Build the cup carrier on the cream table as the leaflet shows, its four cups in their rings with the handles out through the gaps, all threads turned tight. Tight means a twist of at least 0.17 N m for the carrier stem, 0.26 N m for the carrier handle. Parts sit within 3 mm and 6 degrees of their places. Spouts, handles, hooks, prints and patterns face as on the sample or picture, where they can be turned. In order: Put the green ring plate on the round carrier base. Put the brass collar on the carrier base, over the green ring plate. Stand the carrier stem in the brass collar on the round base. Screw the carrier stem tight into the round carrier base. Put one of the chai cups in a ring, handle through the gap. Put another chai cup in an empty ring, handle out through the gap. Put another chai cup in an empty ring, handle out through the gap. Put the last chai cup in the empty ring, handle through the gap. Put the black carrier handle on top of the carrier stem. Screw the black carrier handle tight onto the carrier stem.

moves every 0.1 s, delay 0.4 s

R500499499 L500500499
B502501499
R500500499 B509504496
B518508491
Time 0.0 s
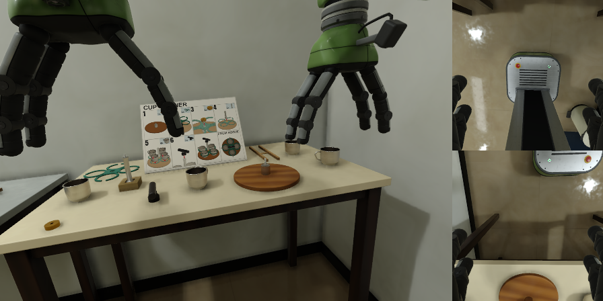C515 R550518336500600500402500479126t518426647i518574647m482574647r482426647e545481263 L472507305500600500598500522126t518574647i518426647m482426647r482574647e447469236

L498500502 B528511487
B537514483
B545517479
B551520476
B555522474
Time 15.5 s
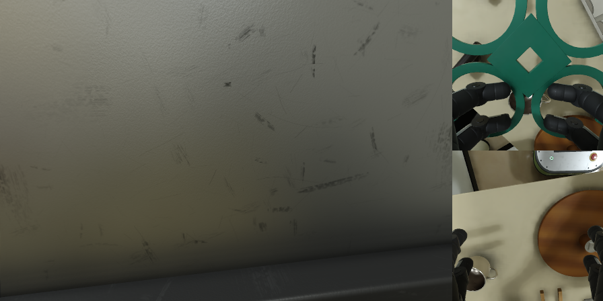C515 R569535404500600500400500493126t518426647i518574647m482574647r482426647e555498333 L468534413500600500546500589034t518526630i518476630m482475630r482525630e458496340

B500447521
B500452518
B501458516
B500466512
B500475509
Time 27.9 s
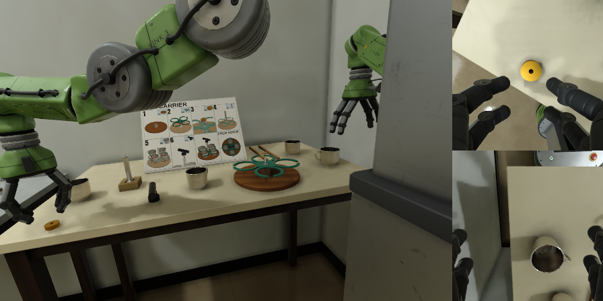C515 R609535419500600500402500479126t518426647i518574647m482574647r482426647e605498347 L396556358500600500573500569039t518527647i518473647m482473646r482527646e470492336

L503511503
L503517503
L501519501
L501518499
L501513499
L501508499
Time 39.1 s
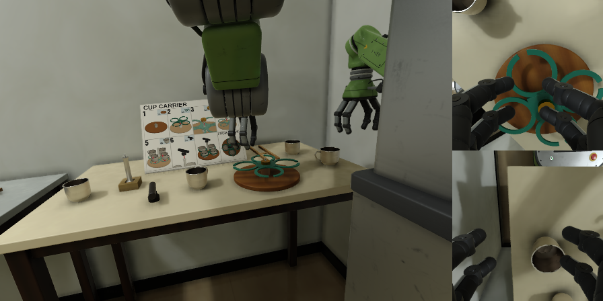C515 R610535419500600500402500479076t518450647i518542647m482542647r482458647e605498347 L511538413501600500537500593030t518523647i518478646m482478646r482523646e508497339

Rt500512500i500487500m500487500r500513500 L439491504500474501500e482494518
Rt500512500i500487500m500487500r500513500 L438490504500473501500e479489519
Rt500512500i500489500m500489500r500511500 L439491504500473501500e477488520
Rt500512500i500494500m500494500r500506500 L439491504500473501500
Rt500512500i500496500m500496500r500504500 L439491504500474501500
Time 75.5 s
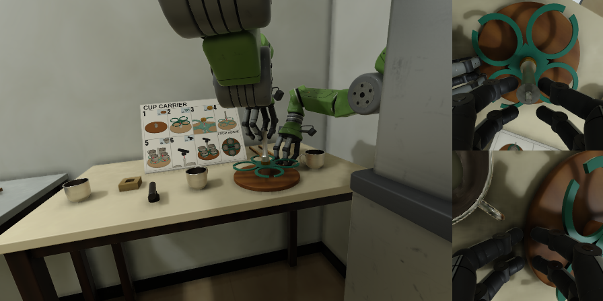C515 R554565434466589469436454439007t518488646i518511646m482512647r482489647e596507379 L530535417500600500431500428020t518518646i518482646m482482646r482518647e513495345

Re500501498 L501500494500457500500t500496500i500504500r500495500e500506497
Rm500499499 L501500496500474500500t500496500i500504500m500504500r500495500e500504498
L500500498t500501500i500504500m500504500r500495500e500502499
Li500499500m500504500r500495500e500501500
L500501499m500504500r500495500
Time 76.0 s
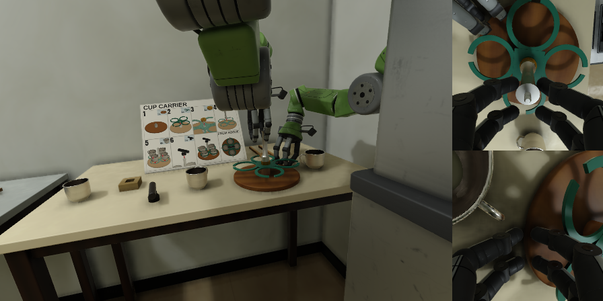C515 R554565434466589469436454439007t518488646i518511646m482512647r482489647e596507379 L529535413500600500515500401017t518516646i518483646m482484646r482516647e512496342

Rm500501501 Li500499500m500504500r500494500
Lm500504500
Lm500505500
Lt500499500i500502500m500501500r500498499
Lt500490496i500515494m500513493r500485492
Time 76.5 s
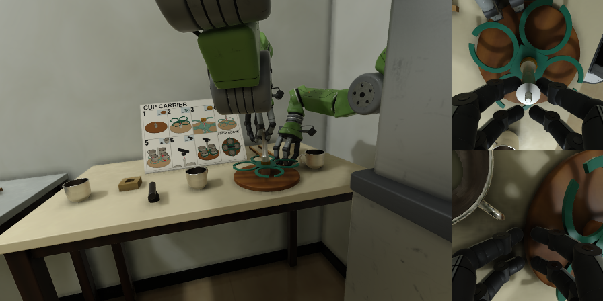C515 R554565434466589469436454439007t518488646i518511646m482511646r482489647e596507379 L529535412500600500537500407016t518516647i518484647m482490646r482508647e512497341

Lt500481492i500527487m500525485r500473484
Ri500497500 Lt500476488i500534480m500533478r500466477
L500499500500506500500t500471483i500542471m500540469r500459467
L499499503500521500500t500469480i500544467m500543465r500457463
L499500505500537500500t500468480i500545466m500543464r500456462
L500499507500549500500
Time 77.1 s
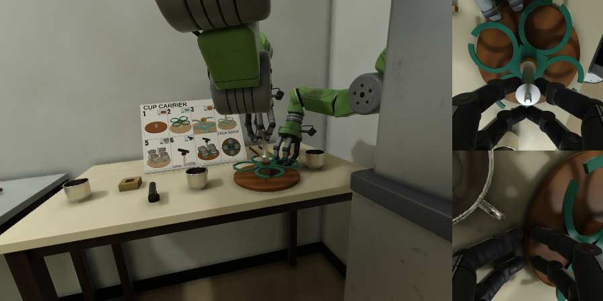C515 R554565434466589469436454439007t518488646i518511646m482512647r482489647e596507379 L529535412500600500536500407010t518513646i518487646m482494646r482504646e512497341

L502499508500556500500m500543464
L503499508500558500500
L505499507500559500500
L507499506500559500500
L508499504500559499500
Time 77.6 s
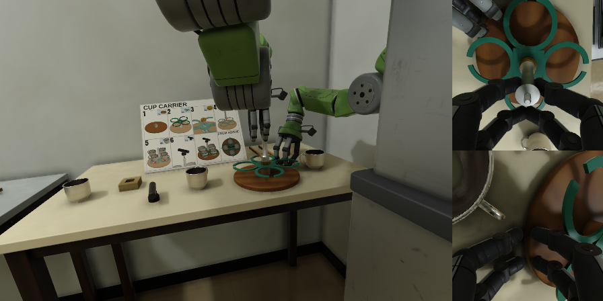C515 R554565434466589469436454439007t518488646i518511647m482512647r482489647e596507379 L529535415500600500481500402009t518512645i518487646m482494645r482503646e513494343

Re500501497 L509499502500559499500e502487502
L509499501501559500500e502488501
Re500500499 L509499499501558500500e502488500
L509499497500558500500
L508499495500559500500e501495498
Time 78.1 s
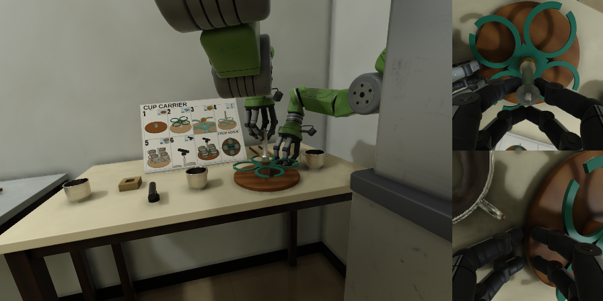C515 R554565434466589469436454439007t518488646i518511647m482512647r482489647e596507379 L531535418500600500409500458009t518512645i518487646m482494645r482503646e514490345

L507499493500559500500e501501497
Ri500497499 L506499492500559500500e500502496
L504499491500559500500e500502495
L502499490500558500500e499502494
L500499490500559500500e498502493
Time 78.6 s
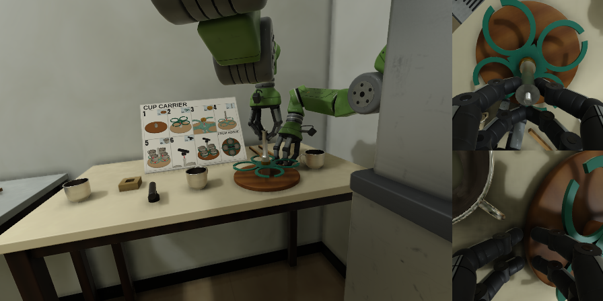C515 R554565434466589469436454439007t518488646i518511647m482512647r482489647e596507379 L536535418500600500419500558009t518512645i518487646m482494645r482503646e514485345

L498499491500559500500e498501493
Rm500499500 L497499491500559500500e498501493
L495499492500558500500e497502493
L494499493500555500500e497500494
Ri500497500 L494499495500546500500e498501495
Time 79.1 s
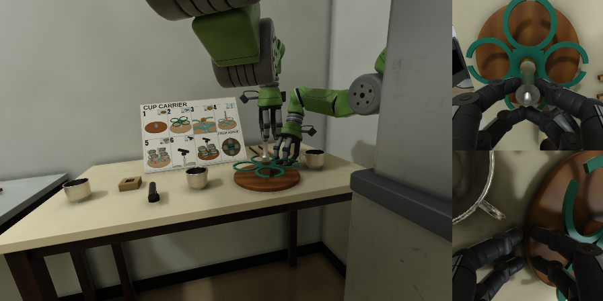C515 R554565434466589469436454439008t518488646i518512646m482512647r482489647e596507379 L538535413500600500521500598009t518512645i518487646m482494645r482503646e514486341

L495499497500539500500e498501497
L495499498500535500500e499500498
Rm500499499 L495499498501534500500e499500498
L494499499501534500500e499499498
L495499499500529500500e499500499
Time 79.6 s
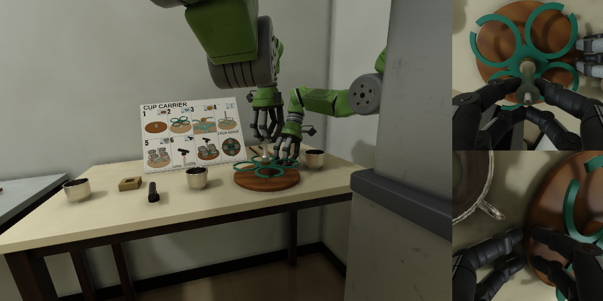C515 R554565434466589469436454439007t518488646i518512646m482512647r482489647e596507379 L536535410500600500588500547009t518512645i518487646m482494645r482503646e513486338

Ri500496500 L497499500500516500500e500500501
Rm500501501
L500499499
Ri500496499
Lt500480489i500531482m500530481r500470480
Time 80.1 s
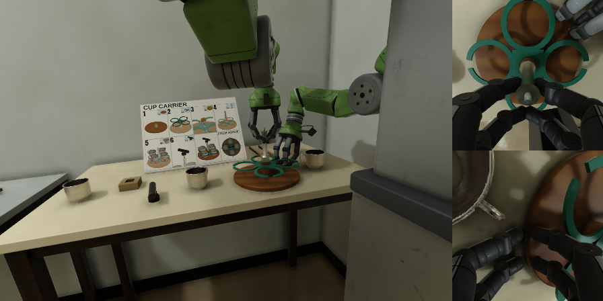C515 R554565434466589469436454439008t518488646i518512647m482511646r482489647e596507379 L533535409500600500599500487009t519512645i518487646m482494645r482503646e512487337

Lt500496499i500506498m500506498r500494498
L500498499t500501500i500499500m500499500r500501500
L501497499t500501500i500499500m500499500
R501501498m500499500 L500494499t500501499i500499499m500499499r500501499
R501494498 L500488500t500502499i500499499m500499499r500501499e501499503
R500486498i500496499 L500480500t500503500i500498500m500498500r500502500e501498504
R500476499i500499500e500497500 L500473499t500510500i500492500m500487500r500514500e502492505
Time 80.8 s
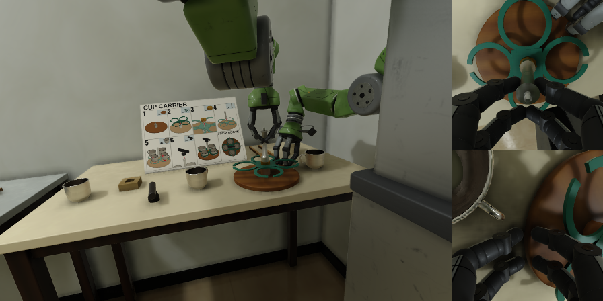C515 R554565434466589469436454439008t518488646i518512647m482512647r482489647e596507379 L533535409500600500599500486013t519514646i518485647m482492646r482505647e512487337

R503471499501500499500t500496500i500507500m500505500r500496500e500499502 L500471499500496500500t500516501i500486501m500481501r500522501e502490506
R510468498503500496500t500490500i500513501m500510500r500490500 L498479499500485501500t500519501i500482500m500478501r500525501
R520469498506500493500t500486500i500517500m500515500r500485500 L496486501500473500500t500518500i500481500m500479500r500523500
R534475498509500490500t500483500i500519500m500518500r500482500 L491492503500463500500t500516500i500483500m500482500r500519500
R545482498511500488500t500483500i500519500m500519500r500481500 L487494505500457500500t500509500i500490500
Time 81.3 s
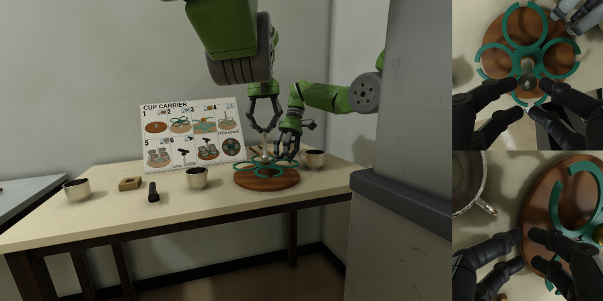C515 R555557433467589470435455438006t518487647i518510646m482512647r482488647e596507378 L533525410500600500599500487032t519525646i518477646m482481646r482517646e512484338

R552488498511500487500t500482500i500519500m500519500r500481500 L485498506499454500500t500502500m500493500
R552491497511500486500 L484501506499453500500
R547493498510500487500i500508500 L484503506500452501500e498504505
R539495498509500489500 L483505506500452501500e497503504
R531496499507500492500 L483506506500453500500e497502503
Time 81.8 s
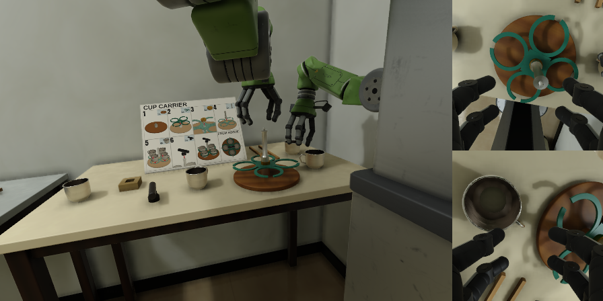C515 R573545433482597485429477433057t518463647i518536647m482536647r482464647e600505370 L528520412500600500586500551073t519545646i518456647m482457647r482543647e512484341

R522498498504500494500 L484506506500453500500e497502503
L484505506501452501500e497501503
R503500499 L484506505500452501500e497502503
Re501482494 L483507504500452500500e497502502
L483506503500452500500e496501501
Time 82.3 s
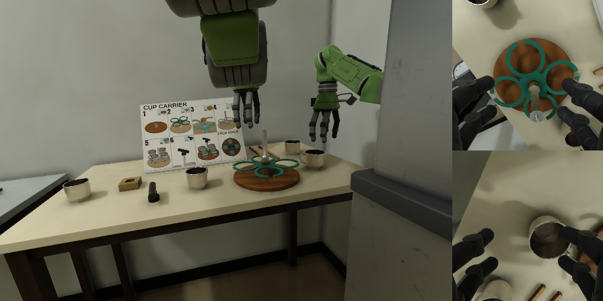C515 R592543434498600500427499432071t518456647i518544647m482543647r482457647e603505362 L519523415500600499519501598072t519544646i518456647m482456647r482543647e511486344

L484506502500452500500e497502500
Re500482493 L483506501500452500500e497502500
Re500482493 L483506500500452501500e497502499
Re501481493 L483506499500452501500e497504499
Re501481493 L483507498500452500500e497507500
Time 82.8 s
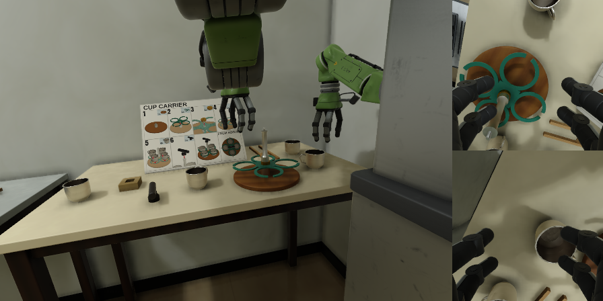C515 R593543434499600500427499432071t518456647i518544647m482543647r482457647e603505361 L511526418501600499437501578072t519544646i518456647m482456647r482543647e509486344

Re501481493 L483506498500452500500e496507499
Re501481493 L483506497500452500500e497508499
Re500482493 L483506496500452501500e497508498
Re500482493 L483506495500452501500e497507497
Re500482493 L484506494500452500500e497507497
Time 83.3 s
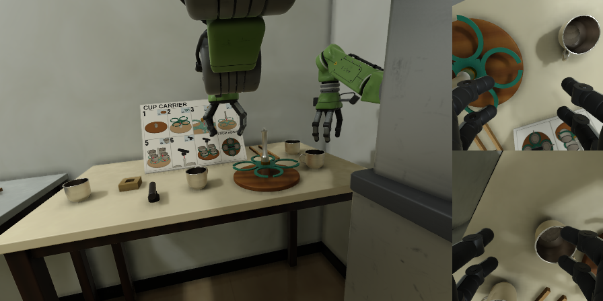C515 R593543434499600500427499432071t518456647i518544647m482543647r482457647e603505361 L502530418501600500400501503072t519544646i518456647m482456647r482543647e507489344

Re500482493 L484506494500453500500e497506497
Re500482493 L484506494500452500500e497507497
Re501481493 L484507494500452500500
Re500482493 L485508494500453500500
Re500482493 L485508494500453501500e498508498
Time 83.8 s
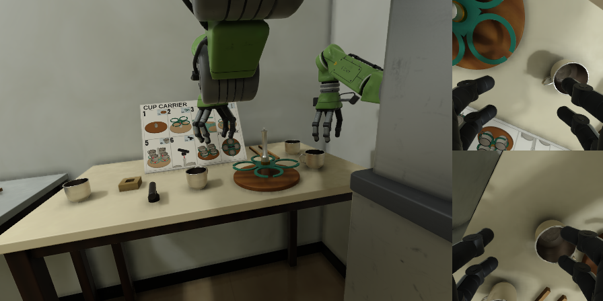C515 R593543434499600500427499432071t518456647i518544647m482543647r482457647e603505361 L494533416501600500426500432072t519544646i518456647m482456647r482543647e506492343

Re500482493 L487510494500453501500e498508497
Re500482493 L488511495500453500500
Re500482493 L489511496500455500500
Re500482493 L492511496500460500500
Re500482493 L496512497500468500500
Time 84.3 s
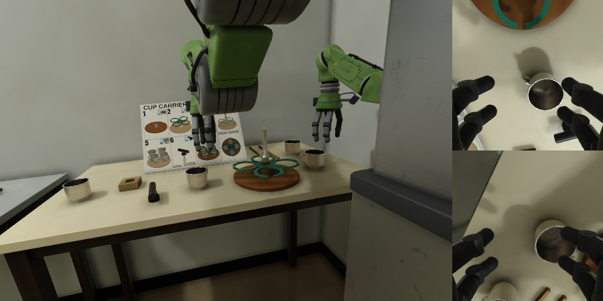C515 R593543434499600500427499432071t518456647i518544647m482543647r482457647e603505361 L485538413500600500511500401072t519544646i518456647m482456647r482543647e504497341

Re500482493 L498511498500478500500
Re500482493 L499509499500487501500
Re500482493 L500505499501494501500
Re500482493
Re501481493
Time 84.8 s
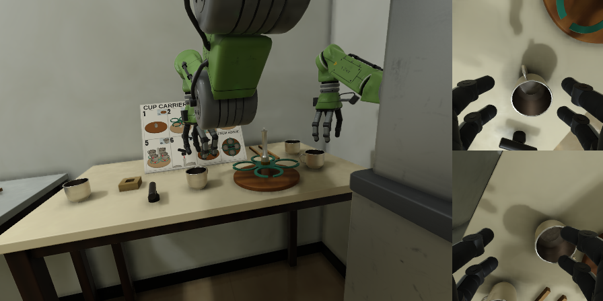C515 R593543434499600500427499432071t518456647i518544647m482543647r482457647e603505361 L482543412500600500566500425072t519544646i518456647m482456647r482543647e503502341

Re501481493
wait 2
L496501494500497500500
L492502489500494500500
L491505486500493499500
L493508488500493500500
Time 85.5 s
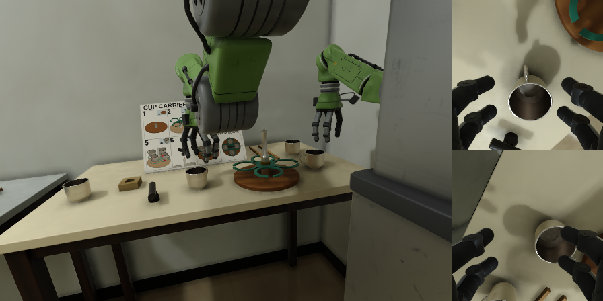C515 R593543434499600500427499432071t518456647i518544647m482543647r482457647e603505361 L482545411500600501572501431072t519544646i518456647m482456647r482543647e504504340

L494513490499492500500
L496515493499493500500
L497515496500495500500
L499513499
L500511499
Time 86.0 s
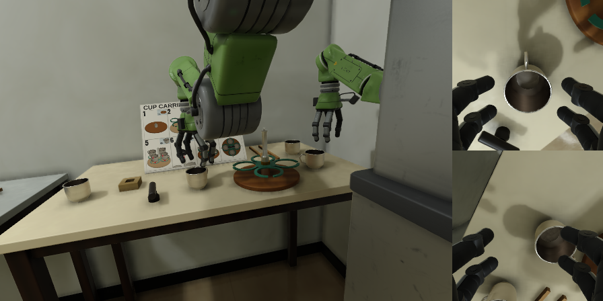C515 R593543433499600500427499432071t518456647i518544647m482543647r482457647e603505361 L478549406500600500580500440072t519544646i518456647m482456647r482543647e504506336

L501509499
L501507499
L501504499
L500502499
hold
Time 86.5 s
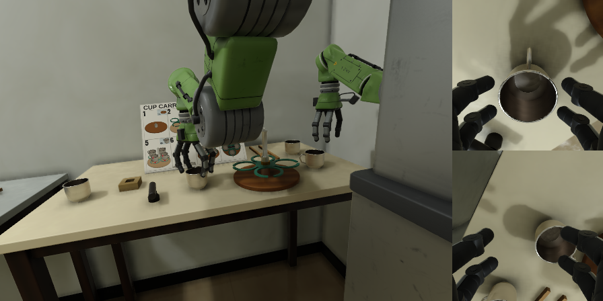C515 R593543434499600500427499432071t518456647i518544647m482543647r482457647e603505361 L477556405500600500582500443072t519544646i518456647m482456647r482543647e504509335

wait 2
Lt499495500i500505500m500505500r500495500
hold
Lt500495500i500505500m500505500
Lt500495500i500505500m500505500r500495500
Lt500495500i500505500m500505500r500495500
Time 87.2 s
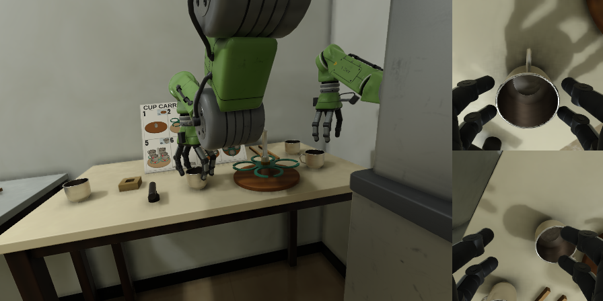C515 R593543434499600500427499432071t518456647i518544647m482543647r482457647e603505361 L477557405500600500582500443070t519543646i518457647m482457647r482543647e505509335

Lt500495500i500505500m500505500r500495500
Lt500495500i500505500m500505500r500495500
Lt500495500i500505500m500505500r500495500
Lt500501500i500505500m500501500r500494500
Lt500498500i500504499m500504499r500496499
Lt500493499i500510498m500511498r500490498
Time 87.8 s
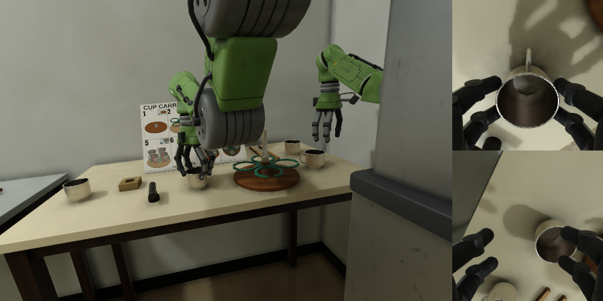C515 R593543434499600500427499432071t518456647i518544647m482543647r482457647e603505361 L477557405500600500582500443053t518534646i518465647m482465647r482535647e505509335

Lt500488497i500516496m500517496r500484495
L500495499500501500500t500487497i500517496m500518496r500482495
L501487499500502500500t500488497i500517496m500517496
L503479502500503500500
L508474506500505500500
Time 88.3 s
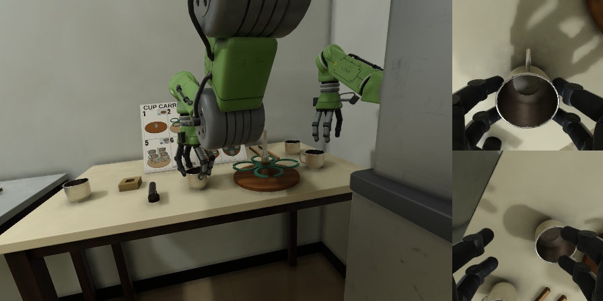C515 R593543434499600500427499432071t518456647i518544647m482543647r482457647e603505361 L477557405500600500582500443049t518532647i518467647m482467646r482532647e505509335

L516473511500508500500
L525474519500510500500
L534478527500512500500
L541483533500513500500
L546488536500514499500
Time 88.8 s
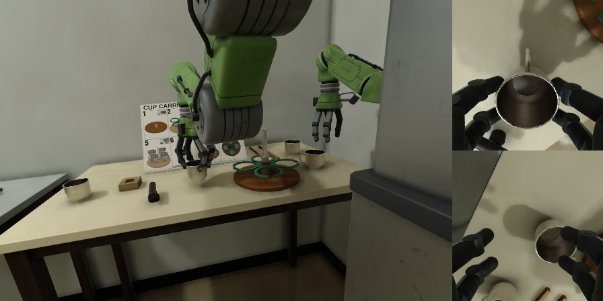C515 R593543433499600500427499432071t518456647i518544647m482543647r482457647e603505361 L479549407500600500579500439048t519531646i518467646m482468646r482531646e504506338

L549490538500515499500
L550491539501515499500
L551491539501515500500
L552492537501515500500
L553491535501515499500e520483537
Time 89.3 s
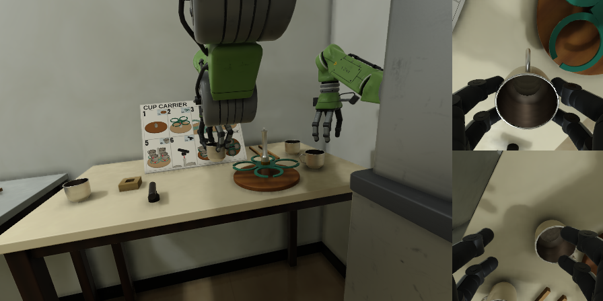C515 R593543434500600500427499432071t518456647i518544647m482543647r482457647e603505361 L496540421500600499565500424048t519531646i518467646m482468646r482531646e505501349

L555491528501515499500e522482531
L558490520501515499500e525483524
L554492499501515499500
L542494472501515499500
L527497451501515499500
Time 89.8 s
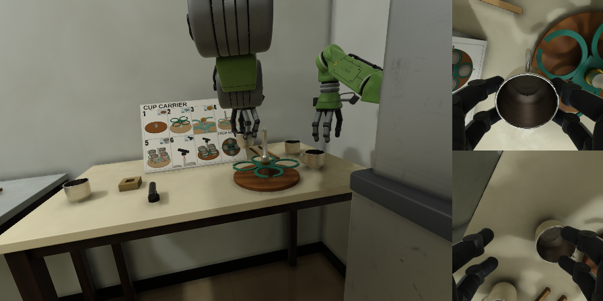C515 R593543434500600500427499432071t518456647i518544647m482543647r482457647e603505361 L526536443499600499540499408048t519531646i518467646m482468646r482531646e516493371

L514499443501514499500
L506503445500512499500
L503507452499511500500
L502512463499509500500e492506469
L501517474499507500500e493506477
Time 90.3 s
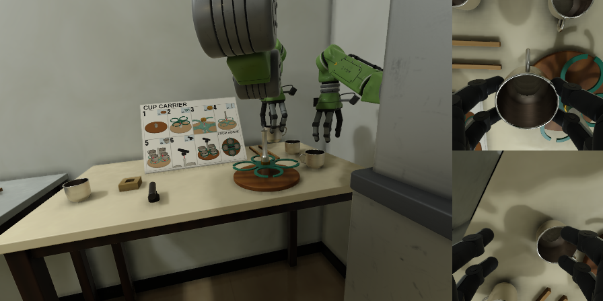C515 R593543434499600500427499432071t518456647i518544647m482543647r482457647e603505361 L548533434500600500514500401048t519531646i518467646m482468646r482531646e522494362

L501519485499505500500e495507486
L500517493
L499511497
hold
L499501499
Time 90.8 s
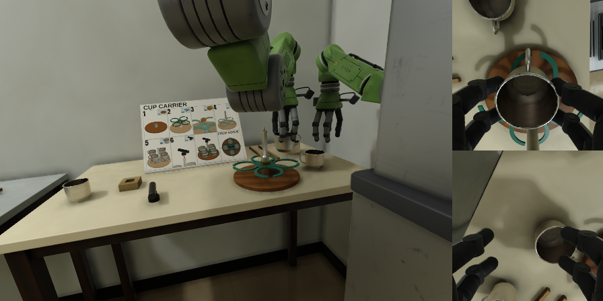C515 R593543434499600500427499432071t518456647i518544647m482543647r482457647e603505361 L550538414500600500497500400048t519531646i518467646m482468646r482531646e519499347

hold
hold
L500503499
L500507498
L499511498
L499514499
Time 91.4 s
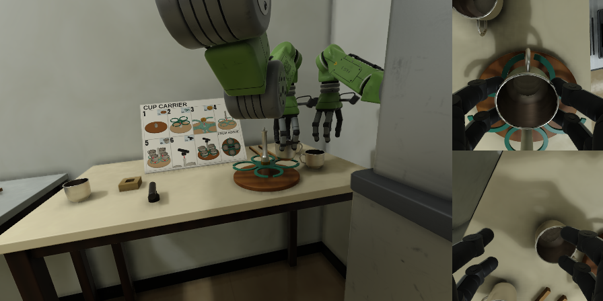C515 R593543434499600500427499432071t518456647i518544647m482543647r482457647e603505361 L550543414500600500496500400048t519531646i518467646m482468646r482531646e518500346

L499515499
L500515499
L500512499
L500509499
L499507499
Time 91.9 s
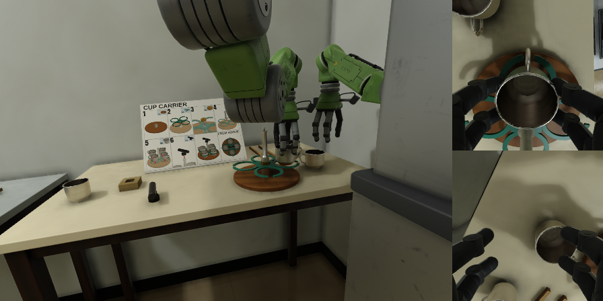C515 R593543434499600500427499432071t518456647i518544647m482543647r482457647e603505361 L550547413500600500496500400048t519531646i518467646m482468646r482531646e518502345

L499505499r501484497
hold
hold
hold
L500498498500501500500
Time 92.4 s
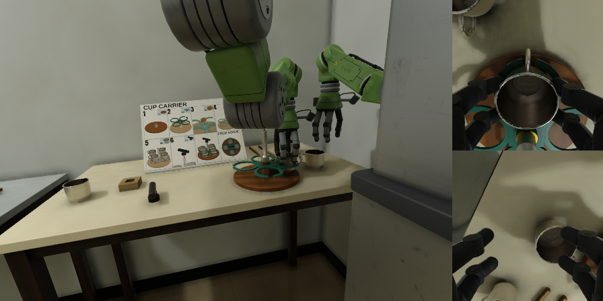C515 R593543434499600500427499432071t518456647i518544647m482543647r482457647e603505361 L550554413500600500496500400048t519531646i518467646m482468646r482531646e518505345

L500497497
L500499498
L500501499t500492498i500513497m500513497r500488497
L500501499t500497499i500505499m500504499r500496499
Lt500501500i500499500m500499500r500501500
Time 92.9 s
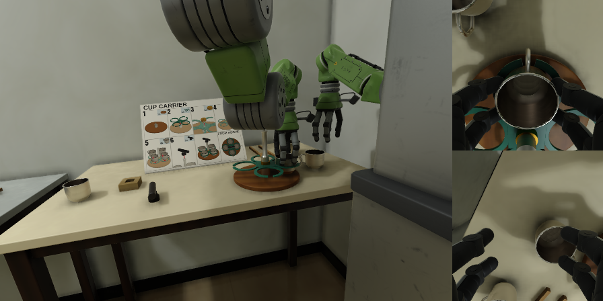C515 R593543434499600500427499432071t518456647i518544647m482543647r482457647e603505361 L550553413500600500495500400048t519531646i518467646m482468646r482531647e518505344

Lt500501500m500499500r500501500
Lt500502500i500498500m500498500r500501500
Lt500502500i500498500m500498500r500502500
Lt500506500i500494500m500494500r500507500
Li500494500m500494500r500507500
Li500496500m500496500r500505500
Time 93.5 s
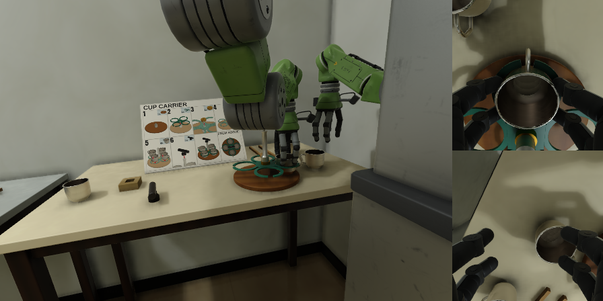C515 R593543434499600500427499432071t518456647i518544647m482543647r482457647e603505361 L550554413500600500495500400052t519534646i518466646m482466646r482533647e518505344

hold
R499499500501499500500 L499498499
R497499505501493500500 L499492499
R495498511500487500500 L500485499t500503500i500498500m500497500r500503500
R494497516500481500500e497490516 L500478499t500505500i500496500m500496500r500504500e501497502
R493496521500476500500 L500472500
